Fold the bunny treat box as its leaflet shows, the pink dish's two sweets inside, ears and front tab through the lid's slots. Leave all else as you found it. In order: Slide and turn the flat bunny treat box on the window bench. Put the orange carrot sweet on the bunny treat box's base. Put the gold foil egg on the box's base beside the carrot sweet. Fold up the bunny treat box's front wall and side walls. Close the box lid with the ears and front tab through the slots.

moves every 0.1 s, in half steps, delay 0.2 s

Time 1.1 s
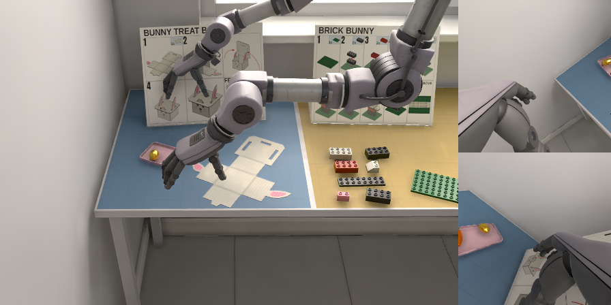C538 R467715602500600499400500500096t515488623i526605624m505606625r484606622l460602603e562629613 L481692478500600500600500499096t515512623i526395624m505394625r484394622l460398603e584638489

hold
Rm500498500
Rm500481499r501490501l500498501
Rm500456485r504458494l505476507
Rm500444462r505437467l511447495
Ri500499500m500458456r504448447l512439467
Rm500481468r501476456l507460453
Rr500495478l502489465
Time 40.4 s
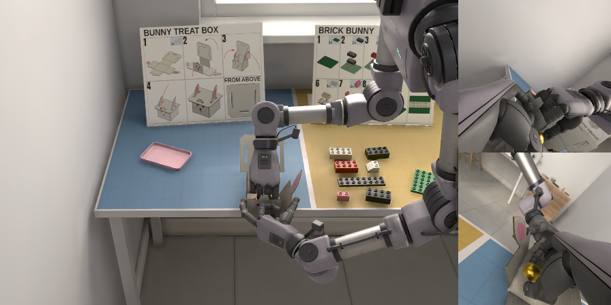C538 R526741511500600500497500400017t515525624i522569625m505543574r489540566l473538559e601689549 L525735503499500600600508501080t521522619i520469583m505387624r489467567l474468562e612689449

R504510503t501513497i499488497m500500497r500500497 Li500499501m500501500
Rt501509498i499492498m500500497r500500497l500500498 Lt494483505i500497503m500503500
Rt502506499i500495499m500500497l500500498 Lt494486503i500497502m500502500
Rt502503500i500497500m500500497r500500497l500500498 Lt494490501i500497502m500503500
Rt501502500i500498500m500500497r500501498l500501498 Lt493494500i500498502m500504500
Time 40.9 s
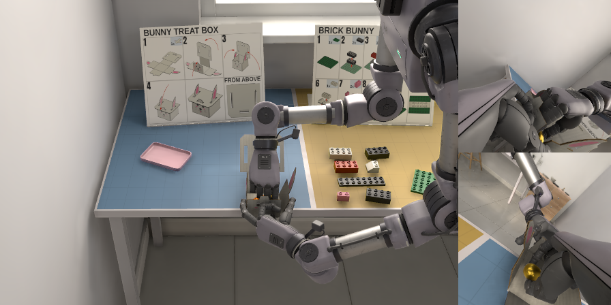C538 R526741511500600500497500400011t514528623i522565625m505543569r489540561l473538556e601689549 L525735503499500600600507501065t516507624i520469582m505387624r489467567l474468562e613689449

Rt501501500i500499500m500501499l500501499 Lt493497500i500499503m500505501
Rt501500500i500500501m500500501r500501501l500501501 Lt493498500i500500502m500506502
Ri500501500m500500503r500500502l500500502 Lt493497500i500501501
Rt501500500m500500503r500499503
Rt501500500i500502500m500500503r500499503l500499502
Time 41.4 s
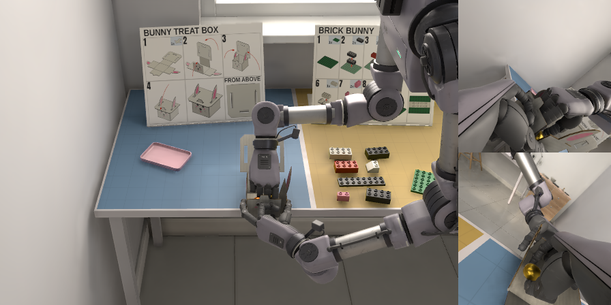C538 R526741511500600500497500400012t515528624i522565625m505544567r488541559l473539554e601689550 L525735503499500600600507501058t507501625i520468584m505387624r489467567l474468562e613689450

Lt508500501i500501498m500501500
Rm500500502r500500502l500500502 Lt508500501i500501497
Rt501499501 L503502501502502499500t506513498i500501497m500502500
Rl500500501 Lt505518495i500500498m500504500
Rm500500501r500500501 Lt505518495i500499500m500505501
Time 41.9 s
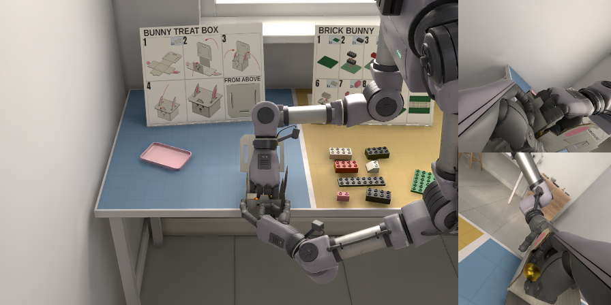C538 R526741511500600500498500400013t515527623i522566625m505543571r489540563l473538557e601689550 L525735503499500600600507501057t508500625i520469582m505387624r489467567l474468562e613689450

Lt506515495i500498503m500505502
L503500501t507507498i500499504
Lt508500500i500498504
Rl500500501 Lt505498501i500499504m500505502
Lt501498501m500506501
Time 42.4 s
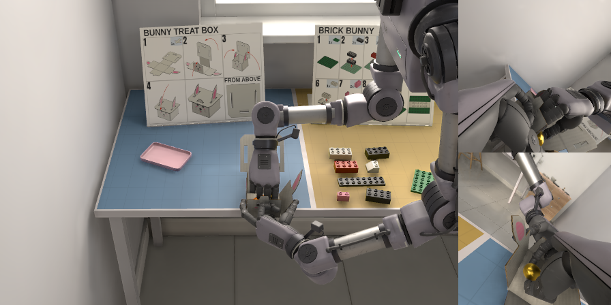C538 R526741511500600501498501400013t515527624i522567625m505544572r489540564l473538558e601689549 L525735503500500600600507500078t516521620i520468582m505388625r489467567l474468562e612689449

Lt496497501i500500502m500505501
Lt493497501i500501500m500504501
Lt493497501i500501498
Li500501496m500503500
hold
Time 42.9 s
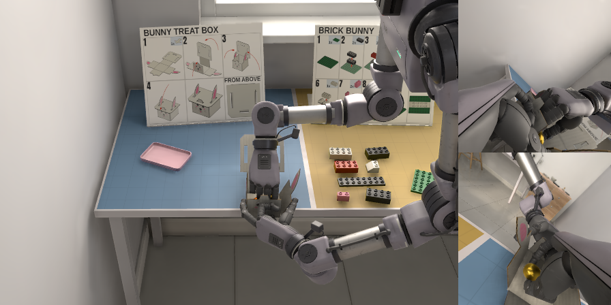C538 R526741511500600501498501400013t515527624i522567625m505544572r489540564l473538559e601689549 L525735503500500600600507500075t517518621i520468585m505388625r489467567l474468562e612689449

Lt500494502i500499500m500501500
Lt497486504m500502500
Lt495482504
Lt495484503i500499503m500504501
Lt495484502m500506502
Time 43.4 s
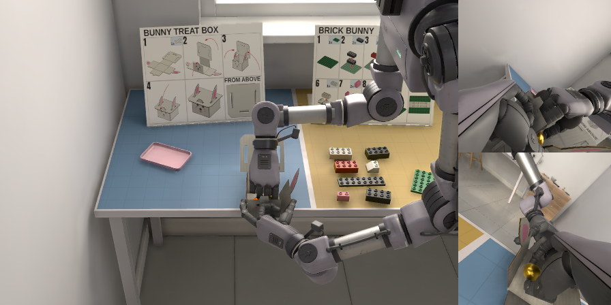C538 R526741511500600501498501400013t515527624i522567625m505544572r489540564l473538559e601689549 L525735503500500600600507500066t512509624i520469582m505387624r489467567l474468562e612689449

Lt495485501
Lt496488501
Lt499492500m500506501
Lt503495501i500500501m500507502
hold
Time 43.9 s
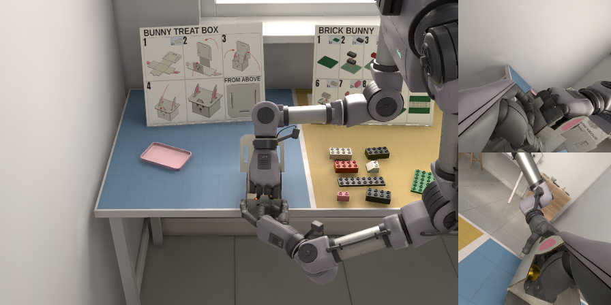C538 R526741511500600501498501400013t515527624i522567625m505544572r489540564l473538559e601689549 L525735503500500600600507500048t506491626i520468584m505388625r489467567l474468562e612689449

hold
R505490502
R505468504
R499452514 Lt504495501i500500498m500502500
R494446528t500499500 Lt505496501i500500497
R496436548 Lt506496501i500501497m500501500
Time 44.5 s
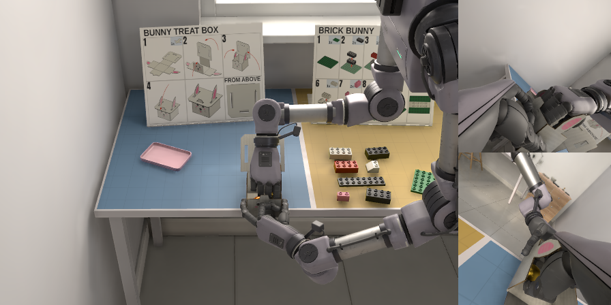C538 R527738511500600501498501400015t516526624i522568625m505544572r489540564l473538559e601689549 L525735503500500600600507500048t508491627i520468584m505387625r489467567l474468562e612689449

R497430563 Li500500499m500504500
R500428572 Lt500496500i500500501m500506501
R501430579t499499500i500502501m500500502r500500502l500500501 Lt496496500m500507502
R501446588497500499500
R499474562i500501500
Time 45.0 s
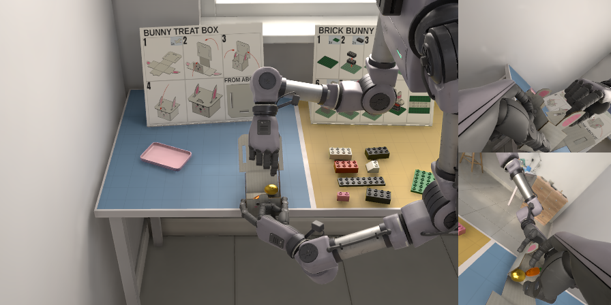C538 R526719526500600500497500400015t515525624i522567625m505544572r489540564l473538559e597690567 L525735503500500600600507500047t513490628i520469582m505386624r489467567l474468562e612689449

R498494526t500499500
hold
R500500496 L500496496
hold
hold
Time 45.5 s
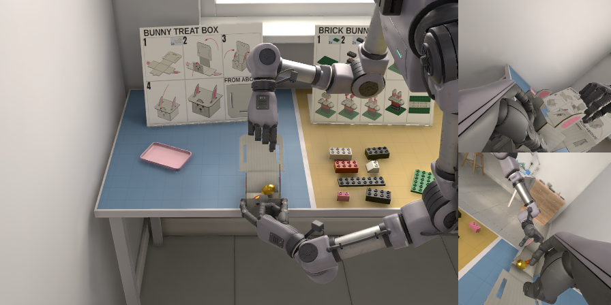C538 R526713536500600499497499400017t515524624i522569625m505544574r489540566l473538560e595689578 L525735503500500600600507500049t510491627i520469583m505386624r489467567l474468562e612689449

hold
hold
R500494534497500499500 L500502500
R500486568496500500500 L499504503
R497482585494500501500
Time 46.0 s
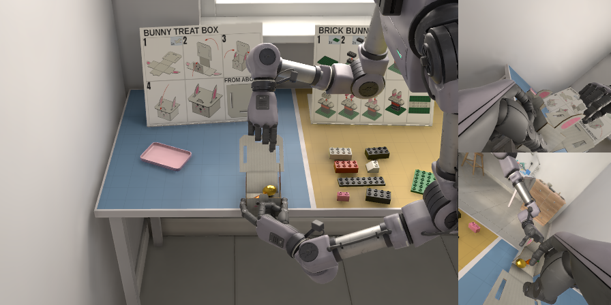C538 R526713537500600499497499400017t515524624i522569625m505544574r489540566l473538560e595688581 L525735503500500600600507500049t510491627i520469583m505386624r489467567l474468562e612689449

R496486583494500501500
R494504587496500500500 L501500497
R492524592496500500500
R489546587
R488560572
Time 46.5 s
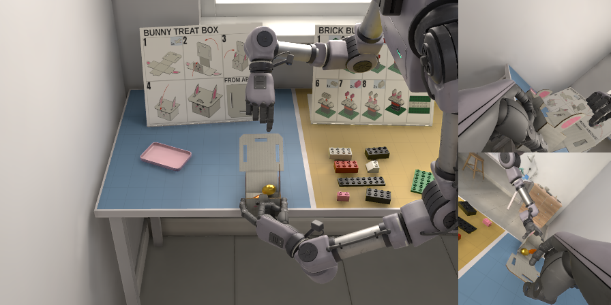C538 R524710557500600494497494400017t515524624i522569625m505544574r489540566l473538560e595680603 L525735503500500600600507500049t510491627i520469583m505386624r489467567l474468562e612689450

R489560551
R492544536
R495524521
R497508508
hold
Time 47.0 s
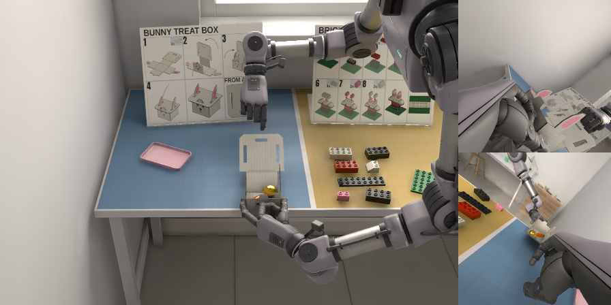C538 R521724575500600493497493400017t515524624i522569625m505544574r489540566l473538560e596675612 L525735503500500600600507500048t510491627i520469583m505386624r489467567l474468562e612689450

hold
Ri500501500
Rt515506500i501511501m500500505r500499501
Rt539524493i503535498m500511532r500500518l500499506
Rt550544477i506555486m500554551r499523546l499507528
Rt537558462i506559473m500598530r494574547l492544544
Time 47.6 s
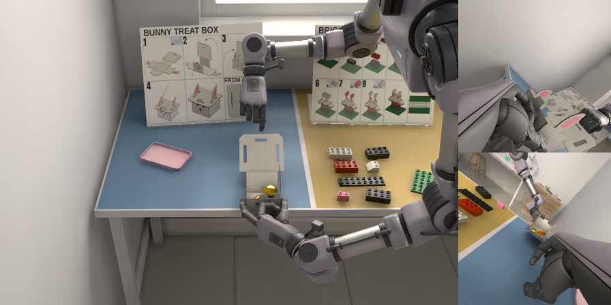C538 R521724575500600493497493400018t518525625i523571626m505543575r489540567l473538560e596675612 L525735503500500600600507500048t510491627i520469583m505386624r489467567l474468562e612689450

Rt503560456i504536479m500598495r491601514l484580522
Rt485541470i502516487r492581486l485572501
Rt491515489i501506494m500512492r497530486
Rt495501501i500501500m500492506r500504497
Rt497491510i499491508m500448522r503472516l501497502
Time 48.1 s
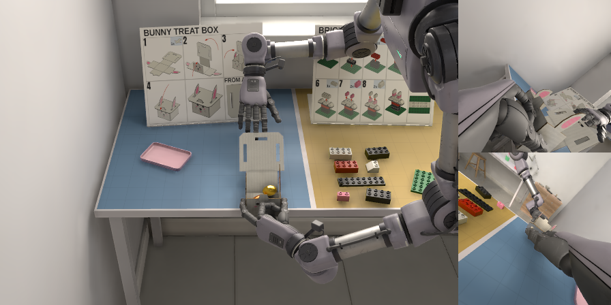C538 R521724575500600493497493400028t559601576i530638602m505650606r481638604l458613594e596675612 L525735503500500600600507500048t510491627i520469583m505386624r489467567l474468562e612689450

Rt488486515i497477518m500405496r507422508l509459514
Rt479482515i497477517m500406456r508403468l516424493
Rt480484511i498481511m500443441r505430443l514429461
Rt486492504i499489505m500485460r501475447l507461453
Rt494495501l501492472
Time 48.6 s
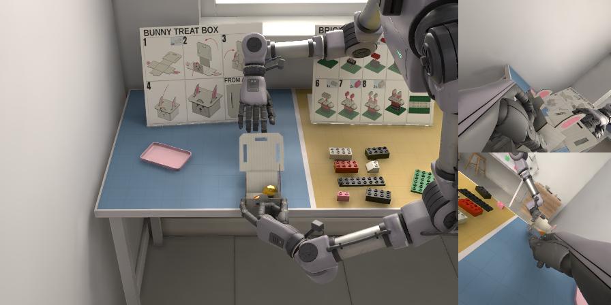C538 R521724575500600493497493400000t544585593i527619618m505544593r489546598l470557598e596675612 L525735503500500600600507500048t510491627i520469583m505386624r489467567l474468562e612689450

Rt497498501m500500493r500501492l500500493
R501500497m500501495l500500495 Lm500503501
R499496480494498501500t499499500 L499500503t501496500m500504501
R497492463488498499500 L499500507
R495490455486500499500 L499500512m500504501
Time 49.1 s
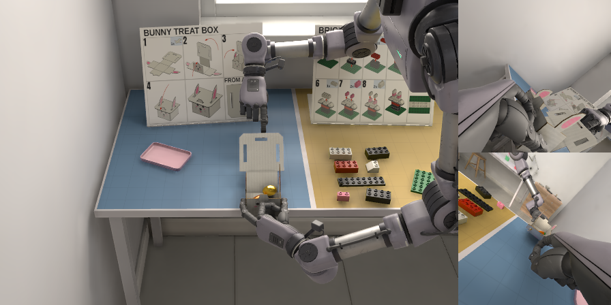C538 R521724575500600493497493400000t533578596i526610621m505540564r489537559l473536556e596676611 L525735504500500600600507500048t510490627i520469583m505385624r489467567l474468562e612689450

R496490454485500501500 L499500516m500504501
R497488456485500501500 L501502520
R499484455485500501500 L502502521
R498482454488500499500 L500502518
R497484452493500499500 L499502516
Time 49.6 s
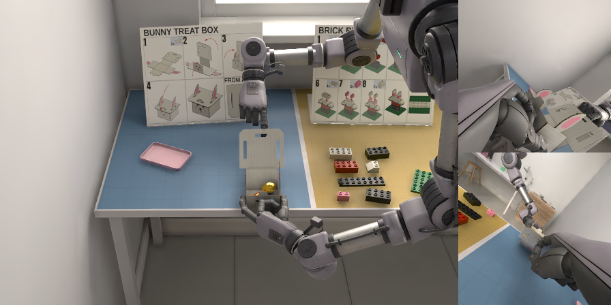C538 R521722564500598481498481402000t533578595i526610621m505540564r489537559l473536554e595679605 L525735507500500600600507500047t510489627i520469583m505386624r489467567l474468562e612689452

R498486449496500500500 L500502513
R498490449 L501500511
R499498446 L501500506
R498504445498500501500 L499500503499500498500
R498510449
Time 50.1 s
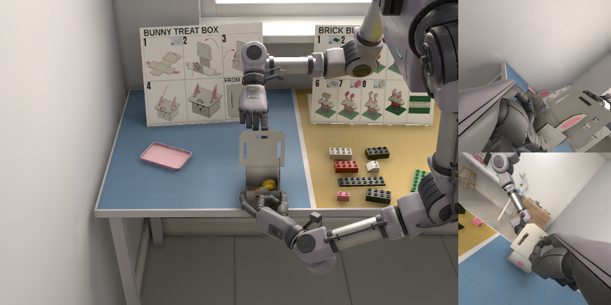C538 R520718550500597475498475403000t533578595i526610621m505540564r489537559l473536554e594684596 L525735511500499600600507500047t510489627i520469583m505386624r489467567l474468562e612689456

R499516460497500499500
R498522467497500499500
R499524473
R500524478498500501500
R500526482
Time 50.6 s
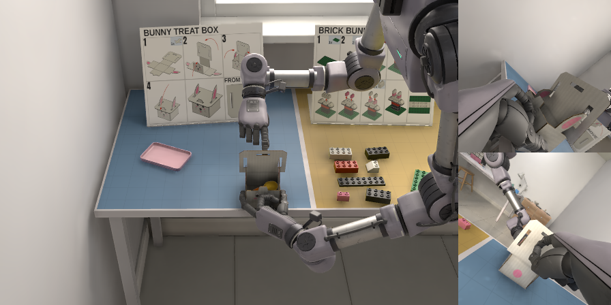C538 R520722537500596473498473404000t533578595i526610621m505540564r489537559l473536554e594688583 L525735511500500600600507500047t510489627i520469582m505386624r489467567l474468562e612689456

R501530486i500499501
R503534489i500496502
R503530494i499494503
R503516496i499491504 Lt499496500i500500501m500503501
Ri499493503 Li500500502
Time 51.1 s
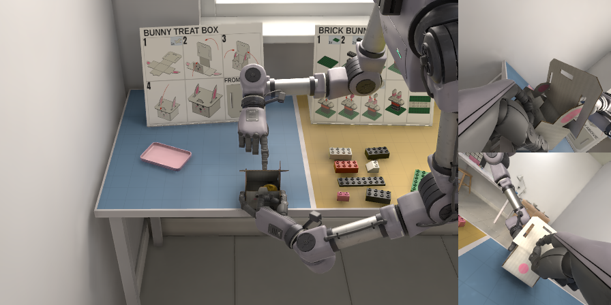C538 R519726534499595470498470405000t533578595i527617619m505540564r489537559l473536554e594688580 L525735511500500600600507500048t511490627i520469582m505386624r489467567l474468562e612689456

Ri499493503 Lt498496500
Lt499497500i500499501
R500504504 Lt501497500
R499506512i500497501 Lt503497501m500502501
R501508515
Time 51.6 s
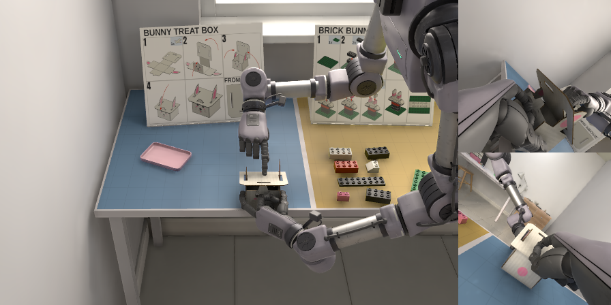C538 R520728533500596472498472404000t533578595i526608623m505540564r489537559l473536554e594689580 L525735511500500600600507500048t509490627i520469584m505386624r489467567l474468562e612689456

R501508515i500498500 Lt502497501i500501499
R501506515 Lt500495501i500501498
R500506513
R500504509i500500499 Lt499495501m500502501
R499502507i500501499 Lt498496500i500500501r500501499
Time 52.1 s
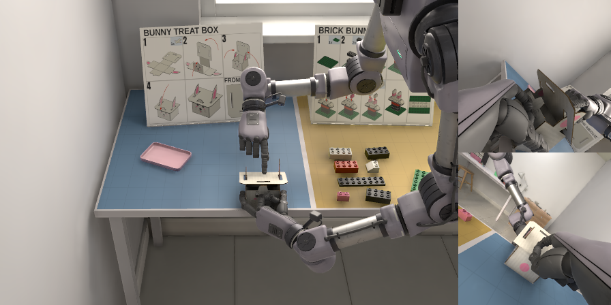C538 R520729537499596472498472404000t533578595i526608622m505540564r489537559l473536554e594688582 L525735511500500600600507500050t510492627i520469583m505384624r489467567l474468562e612689456

R500500504
Ri500501500
R500500500i500502500
Lt503497501i500499501m500502501r500499501
R499498498i500501500
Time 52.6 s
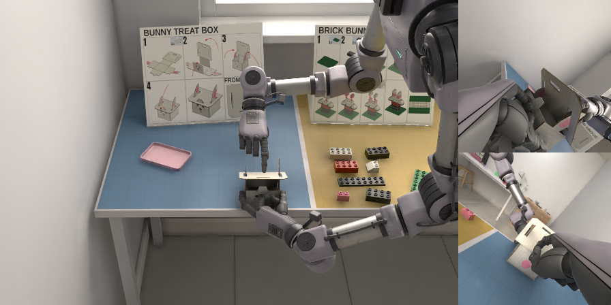C538 R520730538499596472498472404000t533578595i526608621m505540564r489537559l473536554e594688583 L525735511500500600600507500049t509490627i520469583m505384624r489468566l474468562e612689456

R500488491i500501500 Lt503497501
R498478483 Lt501497500
R498478471 Lt499497500
R497486465 Lt498497500m500502501
R498504467 Lt497498499
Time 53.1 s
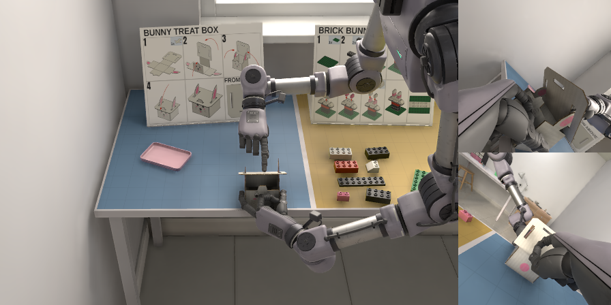C538 R520727536499596472498472404000t533578595i526610622m505540564r489537559l473536554e594688581 L525735511500500600600507500050t511491627i520468583m505383624r489467567l474468562e612689456

R500518478
R501516493i500501499
R500508504 Lt502499500
R499504512 Lt503499501
R500502513
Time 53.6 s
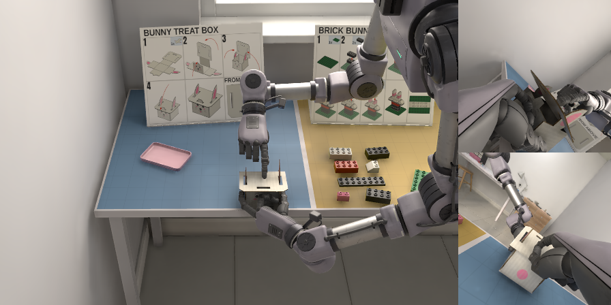C538 R519728530499596472498472404000t533578595i526609622m505540564r489537559l473536554e594689577 L525735511500500600600507500049t508489626i520468583m505383624r489467567l474468562e612689456

R502500512 Lt502498500
R501502511
L500500500t500498500
Ri500499501
R500500500
